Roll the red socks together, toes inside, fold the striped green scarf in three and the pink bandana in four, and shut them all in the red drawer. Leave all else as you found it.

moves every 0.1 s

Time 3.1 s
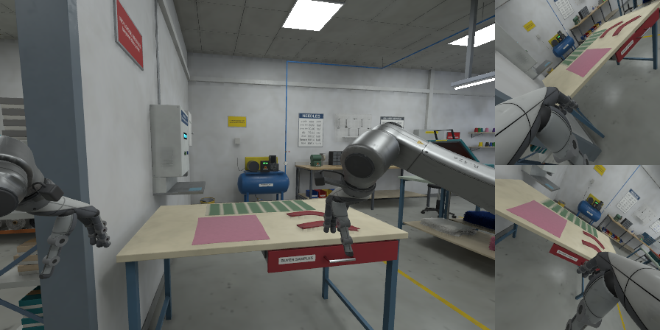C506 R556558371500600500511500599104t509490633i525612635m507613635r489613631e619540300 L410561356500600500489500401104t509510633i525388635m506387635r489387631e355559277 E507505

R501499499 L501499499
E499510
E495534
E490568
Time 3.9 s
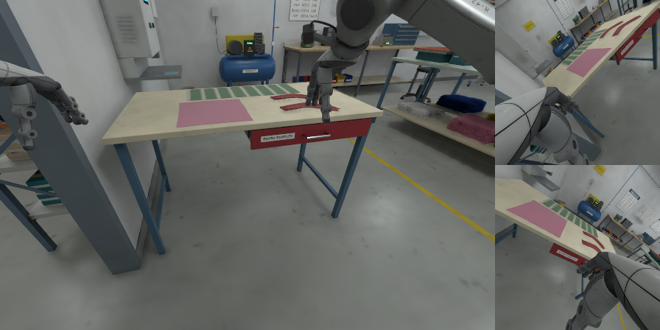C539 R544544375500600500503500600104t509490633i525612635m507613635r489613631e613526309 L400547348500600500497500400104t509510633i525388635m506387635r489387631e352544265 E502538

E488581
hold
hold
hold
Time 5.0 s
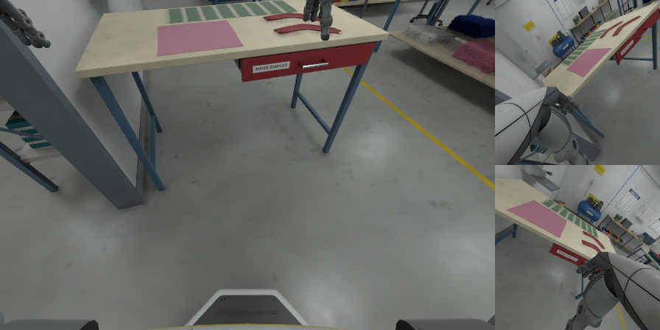C551 R539539379500600500500500600104t509490633i525612635m507613635r489613631e610521315 L396541347500600500500500400104t509510633i525388635m506387635r489387631e350539262 E500550

R501489498e500490501 L501489499e500490502
R501486498e500487501 L501485498e500487502
R501483499e499484501 L501483498e500485502
R501479499e499481501 L500479499e501481502
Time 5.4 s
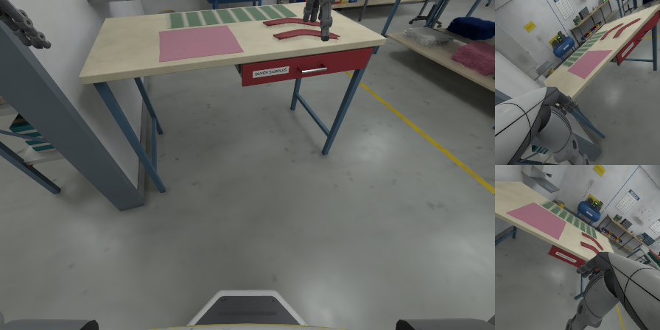C551 R539539378500600500500500600104t509490633i525612635m507613635r489613631e610520315 L396542346500600500500500400104t509510633i525388635m506387635r489387631e350539262 E500550

R501476499e499479501 L500476499e501479503
R501474499e498477501 L501473499e501478504
R501472499e498477501 L501472499e502477505
R501476499e499479501 L501476499e501479503
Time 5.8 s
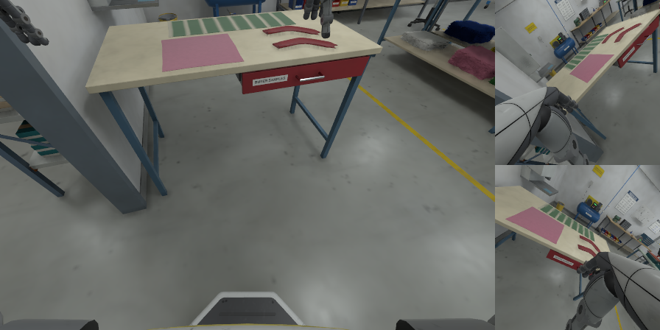C551 R539537379500600500500500600104t509490633i525612635m507613635r489613631e610520315 L396540347500600500500500400104t509510633i525388635m506387635r489387631e351539263 E500550

R501478499e499479501 L501478498e501480503
R501478499e499480501 L501478498e501480502
R501478498e499480501 L501478499e501481503
R501478498e499480501 L501478499e501481503
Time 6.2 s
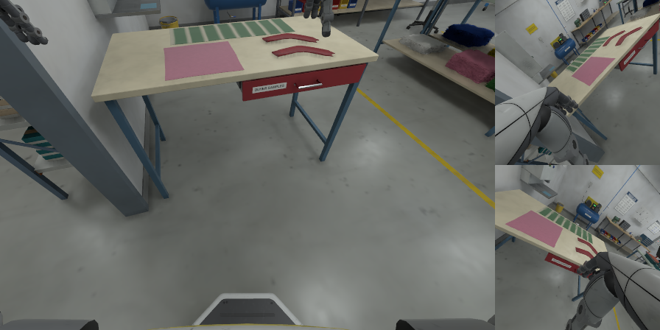C551 R539537379500600500500500600104t509490633i525612635m507613635r489613631e610519314 L396540346500600500500500400104t509510633i525388635m506387635r489387631e351537263 E500550

R501479499e499481501 L501479499e500481502
R501479499e499481501 L501479498e501481503
R501479499e499481501 L501479498e501482503
R501480499e499481501 L501479499e501482503
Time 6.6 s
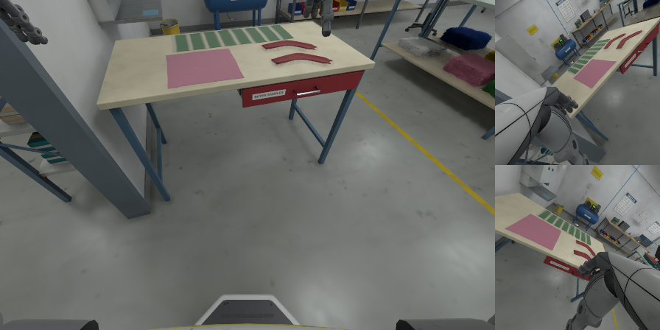C551 R539537378500600500500500600104t509490633i525612635m507613635r489613631e610520314 L396540346500600500500500400104t509510633i525388635m506387635r489387631e351539263 E500550

R501481498e499482501 L501480499e501482502
R501482498e500484501 L501482498e500483502
R501480499e499482501 L501480498e500482503
R501479499e499481501 L501479499e501481503
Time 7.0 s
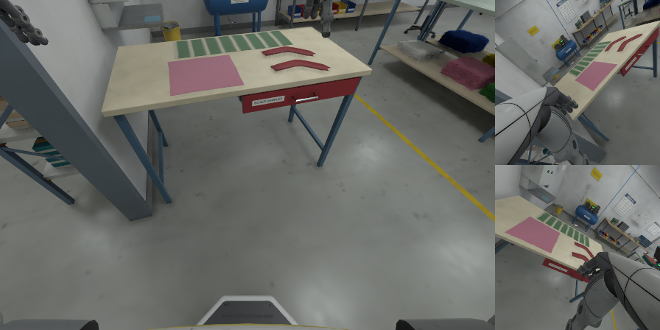C551 R539537378500600500500500600104t509490633i525612635m507613635r489613631e610519314 L396540346500600500500500400104t509510633i525388635m506387635r489387631e351538262 E500550

R501480499e499482501 L501479499e501482503
R501480499e499482501 L501480498e501483503
R501480499e499482501 L501480498e501483503
R502481498e499483501 L501481499e501483503
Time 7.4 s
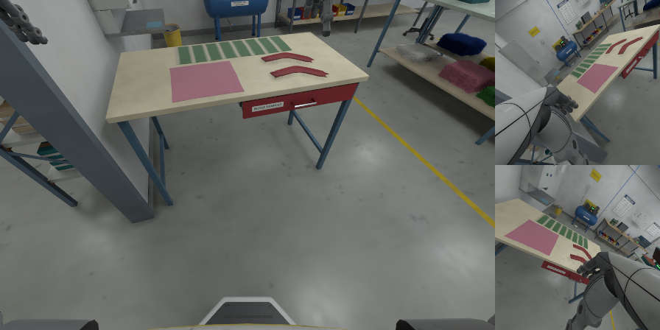C551 R539537378500600500500500600104t509490633i525612635m507613635r489613631e610520314 L396540346500600500500500400104t509510633i525388635m506387635r489387631e351538262 E500550

R502483498e500484501 L501482499e500484503
R501479499e499481501 L501479498e501482503
R501479499e499481501 L501479498e501481503
R501479498e499482501 L501479498e501482503
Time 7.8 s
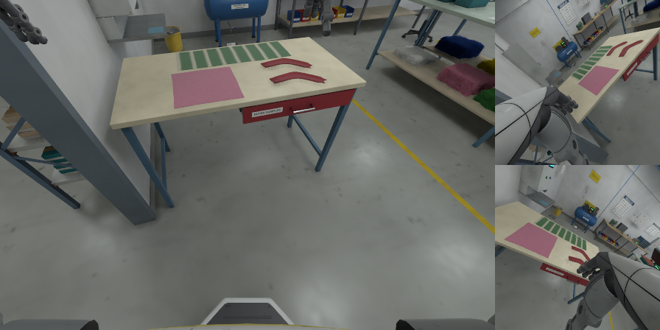C551 R539537378500600500500500600104t509490633i525612635m507613635r489613631e610520314 L396540346500600499500499400104t509510633i525388635m506387635r489387631e351538262 E500550

R501481498e499483501 L502481499e501483503
R501483499e499484501 L501482499e501484503
R501482499e499484501 L501482498e501485503
R502482499e499484501 L501482498e500485503
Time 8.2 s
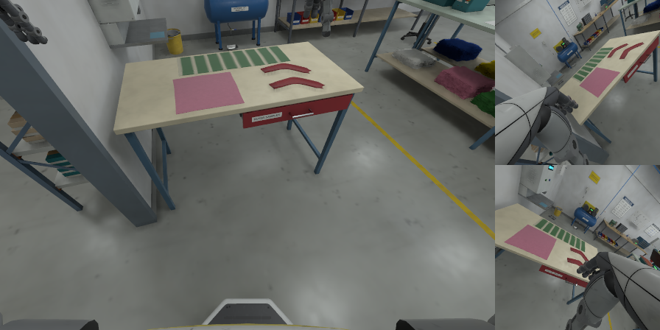C551 R539537378500600500500500600104t509490633i525612635m507613635r489613631e610520314 L396540346500600500500500400104t509510633i525388635m506387635r489387631e351538262 E500550

R502482498e499484501 L501481498e501484503
R501483498e499485501 L501483499e501485503
R501483499e499485502 L501483499e501486504
R501480499e499482502 L501480498e501483504
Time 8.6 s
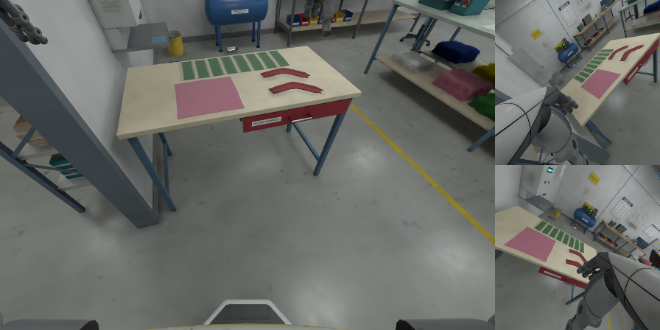C551 R539537378500600500500500600104t509490633i525612635m507613635r489613631e610519314 L396540346500600499500499400104t509510633i525388635m506387635r489387631e351537262 E500550

R501479499e499480501 L501479498e500480502
R501481498e500482501 L501481498e500481501
R502485498e501484501 L502484498e500484501
R502489499e500488501 L502488498e500488502
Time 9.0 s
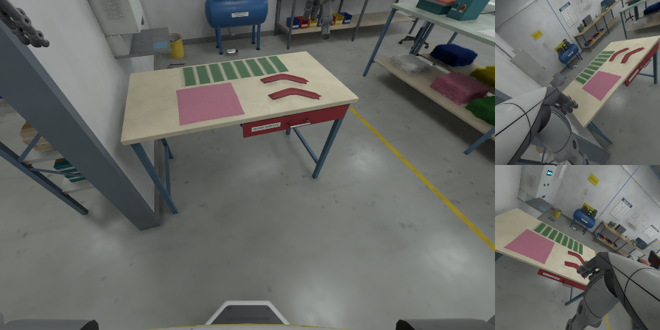C551 R539538378500600500500500600104t509490633i525612635m507613635r489613631e610520314 L396541346500600500500500400104t509510633i525388635m506387635r489387631e350538262 E500550

R502493499 L501492499e501494504
R501496499 Le501497503
L501497499
hold
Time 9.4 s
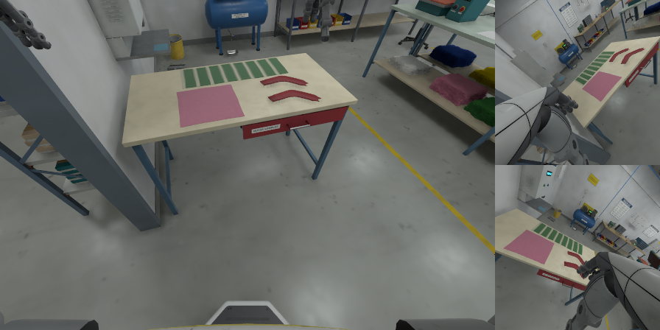C551 R539539378500600500500500600104t509490633i525612635m507613635r489613631e610521314 L396542346500600499500499400104t509510633i525388635m506387635r489387631e350539261 E500550

hold
hold
B501498501
B503493502
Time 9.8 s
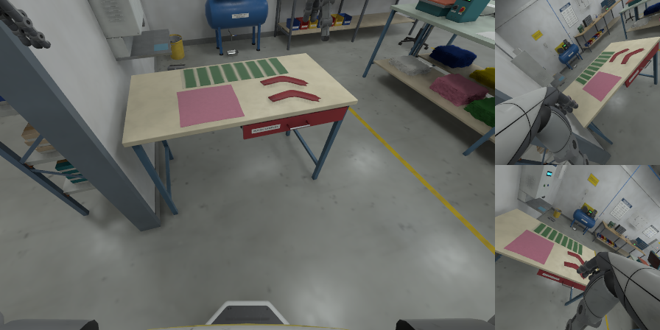C551 R539539378500600500500500600104t509490633i525612635m507613635r489613631e610521314 L396542346500600500500500400104t509510633i525388635m506387635r489387631e351539262 E500550

B506486504
B510480506
B513474507
B515468509
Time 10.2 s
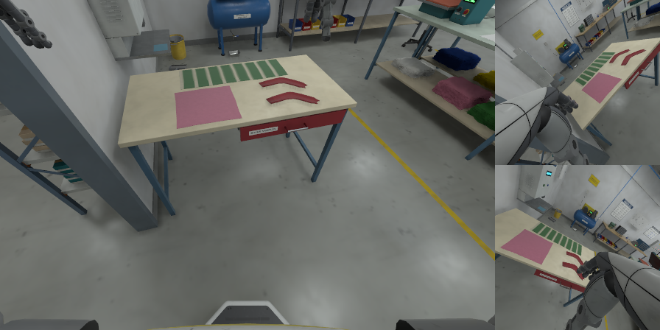C551 R540539379500600500500500600104t509490633i525612635m507613635r489613631e611521315 L397542347500600500500500400104t509510633i525388635m506387635r489387631e351539262 E500550

B518462511
B521458512
B522453513
B524449514
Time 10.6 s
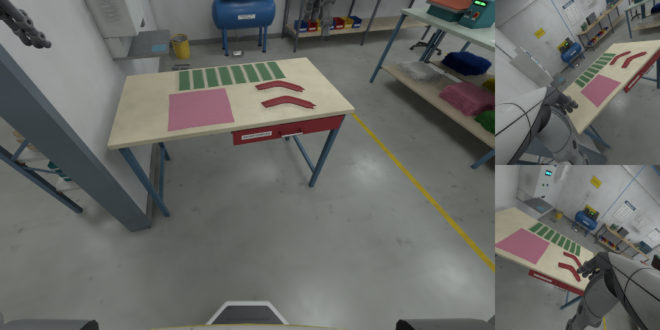C551 R539539379500600500500500600104t509490633i525612635m507613635r489613631e609521312 L397542347500600500500500400104t509510633i525388635m506387635r489387631e349539261 E500550

B527445516
B529442517
B529440517
B530438517
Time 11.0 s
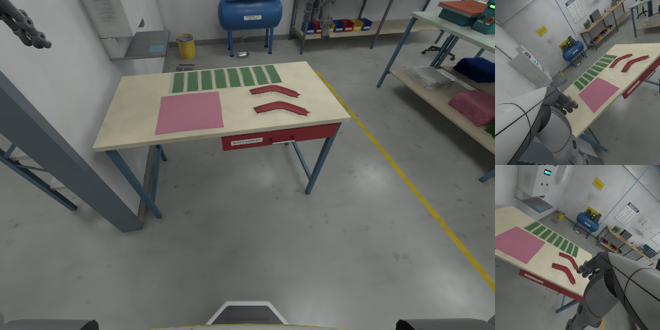C551 R539539379500600500500500600104t509490633i525612635m507613635r489613631e607521312 L397542347500600500500500400104t509510633i525388635m506387635r489387631e347539261 E500550

B531437518
B531436519
B531436518
B530437518
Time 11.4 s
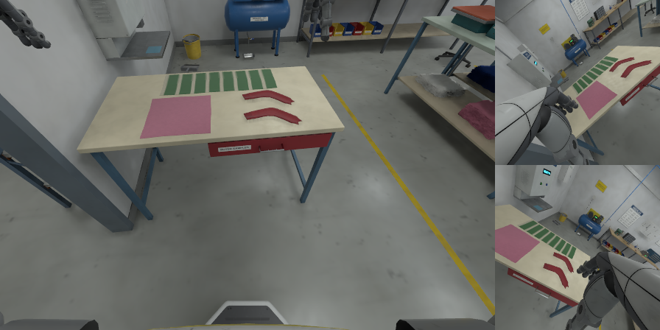C551 R539539378500600500500500600104t509490633i525612635m507613635r489613631e607521312 L396542346500600500500500400104t509510633i525388635m506387635r489387631e347539261 E500550

B530439518
B529441517
B528443516
B526447515
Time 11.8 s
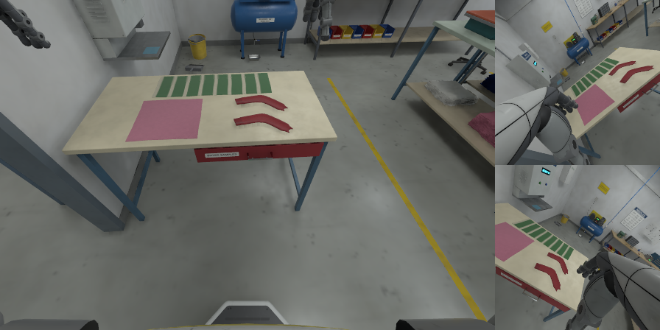C551 R539539378500600500500500600104t509490633i525612635m507613635r489613631e607521312 L396542346500600500500500400104t509510633i525388635m506387635r489387631e347539261 E500550

B524450514
B522454513
B519459512
B517465510
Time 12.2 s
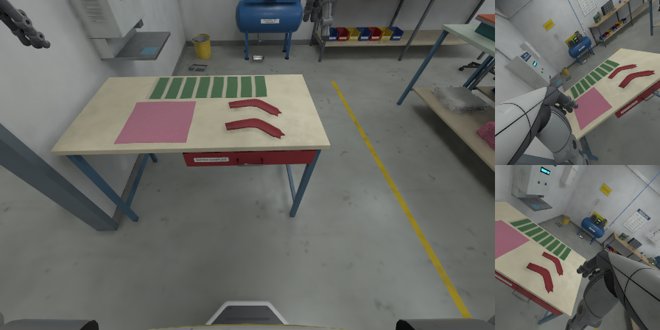C551 R539539378500600500500500600104t509490633i525612635m507613635r489613631e608521312 L396541346500600499500499400104t509510633i525388635m506387635r489387631e348539260 E500550

B514470509
B511476507
B509482505
B506489503
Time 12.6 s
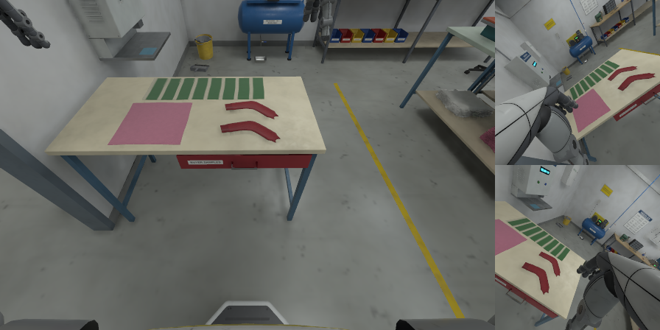C551 R539539378500600500500500600104t509490633i525612635m507613635r489613631e610521314 L396541346500600500500500400104t509510633i525388635m506387635r489387631e350539261 E500550

B502495502
hold
hold
hold
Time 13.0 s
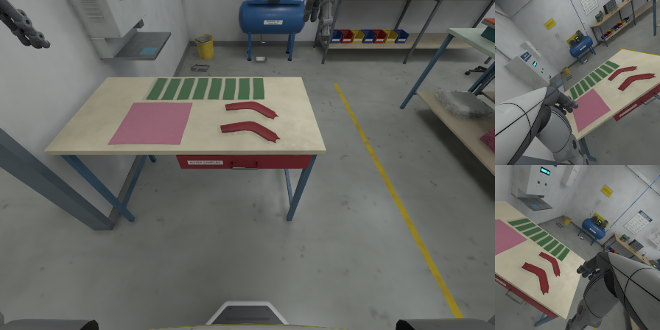C551 R539539378500600500500500600104t509490633i525612635m507613635r489613631e610521314 L396542346500600500500500400104t509510633i525388635m506387635r489387631e350539261 E500550

hold
hold
hold
L501499498
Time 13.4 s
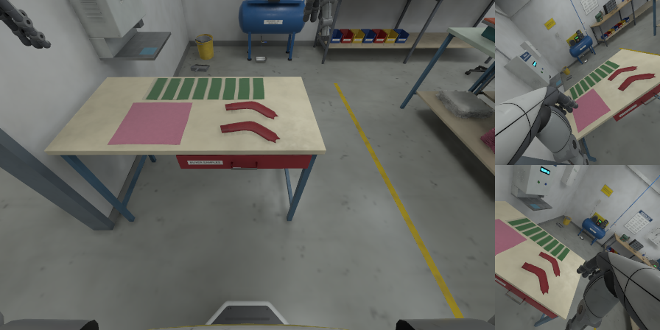C551 R539539378500600500500500600104t509490633i525612635m507613635r489613631e610521314 L396542346500600499500499400104t509510633i525388635m506387635r489387631e350539261 E500550

hold
hold
hold
R500501499500500501500
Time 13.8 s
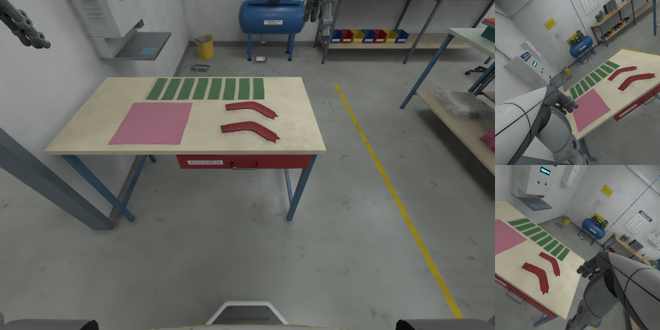C551 R539539378500600500500500600104t509490633i525612635m507613635r489613631e610521314 L396542346500600500500500400104t509510633i525388635m506387635r489387631e350539261 E500550

R497504501500501503500
R491508502499502506500
R483513504498503510500e496511506
R476519505497505515500e496516507
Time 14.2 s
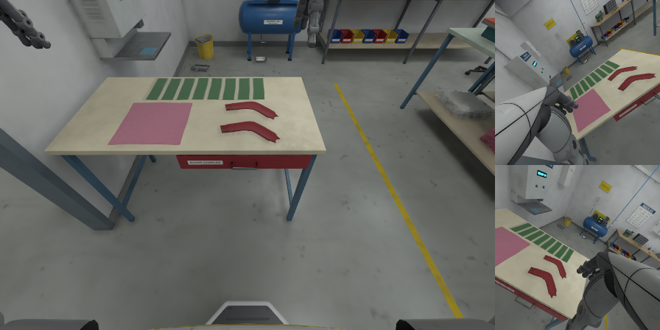C551 R532544380488599498504503600104t509490633i525612635m507613635r489613631e609524316 L396542346500600500500500400104t509510633i525388635m506387635r489387631e350539261 E500550

R471524505496507519500e495519508
R466527505494508523500e494524509
R461529505492510526500e493530510
R457531504489512530500e492534510
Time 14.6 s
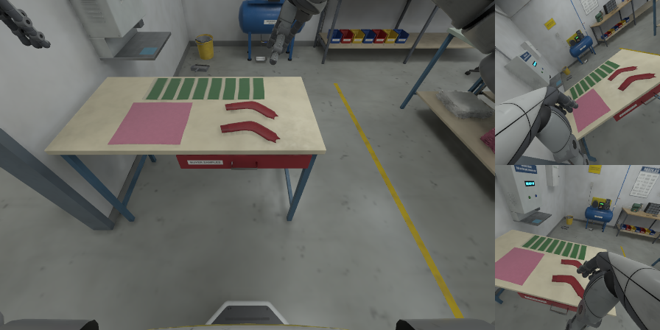C551 R514556383453588491514517597104t509490633i525612635m507613635r489613631e607533320 L396542346500600500500500400104t509510633i525388635m506387635r489387631e350539261 E500550

R454531503485515533500e490539510
R452531502481518536500e488543510
R453531501477520539500e490545506
R455530500473522541500e490548503
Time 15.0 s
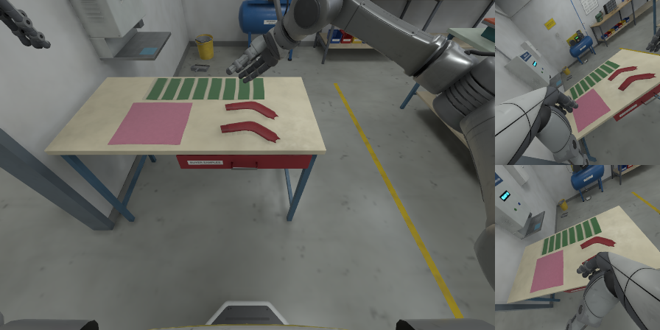C551 R491568384412547489520556581104t509490633i525612635m507613635r489613631e602550323 L396541346500600500500500400104t509510633i525388635m506387635r489387631e351538261 E500550

R459528501469523542500e487553501
R464527502464525543500e485556498
R470528504459526543500e484558494
R477530505456526544500e484558490
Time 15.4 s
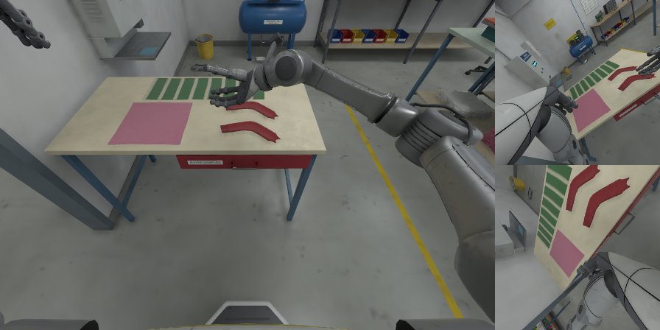C551 R475578387403485518491594532104t509490633i525612635m507613635r489613631e597573322 L396542346500600500500500400104t509510633i525388635m506387635r489387631e350539261 E500550

R484532507453526545500e484558485
R491533508451526546500e482558481
R497535508449526548500e480557477
R503536509450525550500e478556474
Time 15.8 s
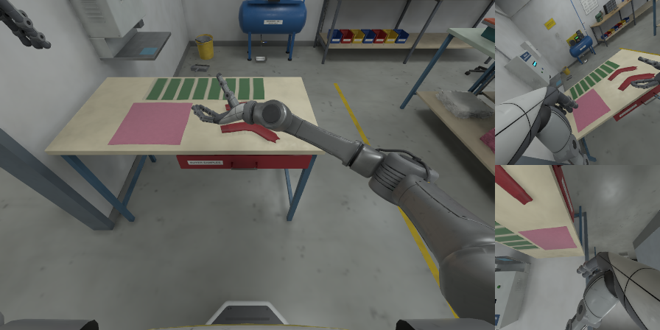C551 R473592394443463573429568480104t509490633i525612635m507613635r489613631e590597315 L396542346500600500500500400104t509510633i525388635m506387635r489387631e350539261 E500550

R508539509450525551500
R513543507452524551500e474551468
R517546503455524551500e472549464
R520550499458525550500e473543463
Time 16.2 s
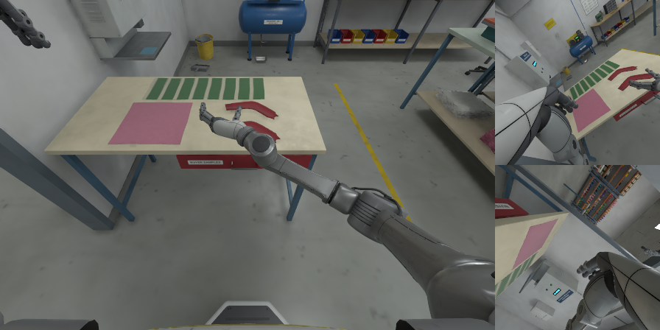C551 R481614399492504600402484493104t509490633i525612635m506613635r489613631e580618302 L397542346500600499500499400104t509510633i525388635m506387635r489387631e351539261 E500550

R520552494462525547500e474537464
R520554490466525545500e475532465
R519552486470524541500e476527467
R517549483473524537500e478522469
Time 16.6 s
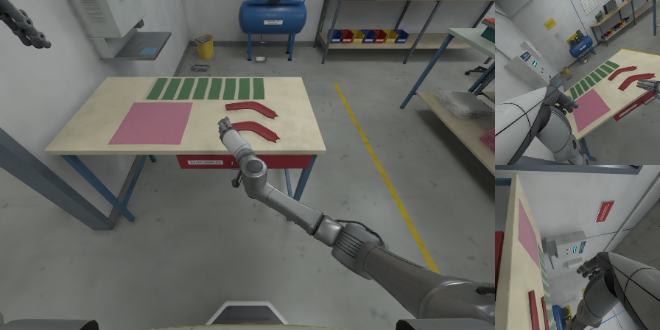C551 R490639394507554584437437545104t509490633i525612635m506613635r489613631e571632287 L397542346500600499500499400104t509510633i525388635m506387635r489387631e351539262 E500550

R516546482477523533500e479518473
R514541481481522528500e481514476
R512535481485519523500e483511479
R509529483488517518500e486508483
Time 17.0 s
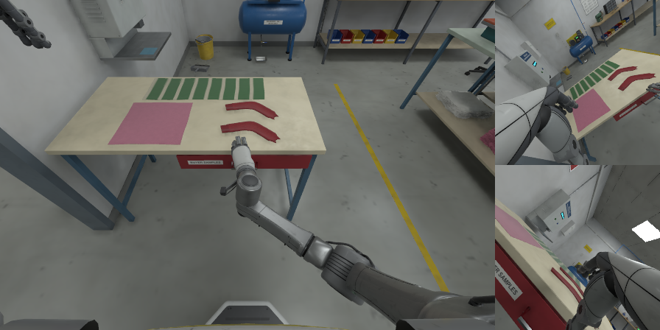C551 R495658385503576564482437576104t509490633i525612635m506613635r489613631e563639275 L397542347500600500500500400104t509510633i525388635m506387635r489387631e351539262 E500550

R507523485490513514500e488505488
R505515489493509510500e492503492
R504508494496506505500e495502496
R502502497
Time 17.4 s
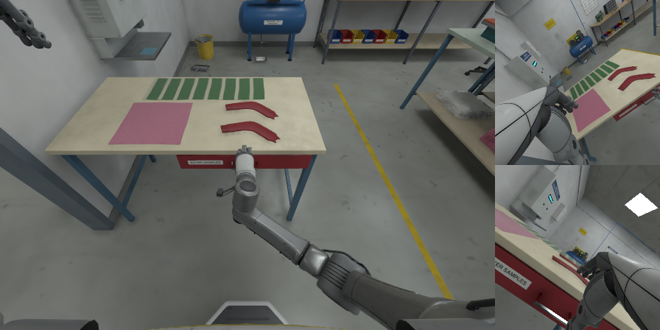C551 R496664381500582557500443582104t509490633i525612635m506613635r489613631e560641271 L397542347500600500500500400104t509510633i525388635m506387635r489387631e351539262 E500550

R501499499500501500500
hold
hold
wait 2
R501498498
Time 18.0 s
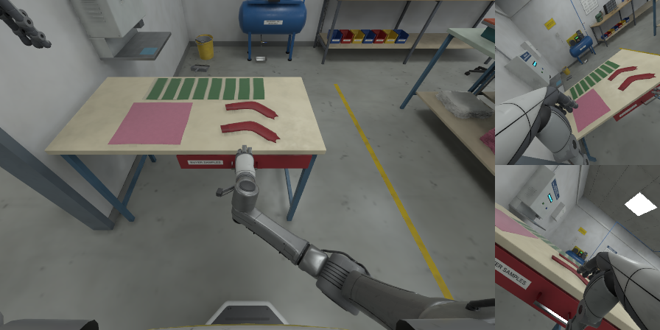C551 R496664381501582557500443582104t509490633i525612635m506613635r489613631e560641271 L397542347500600500500500400104t509510633i525388635m506387635r489387631e351539262 E500550

R502498498
hold
hold
hold
R501500500t500503501i500497501m500497500r500497500
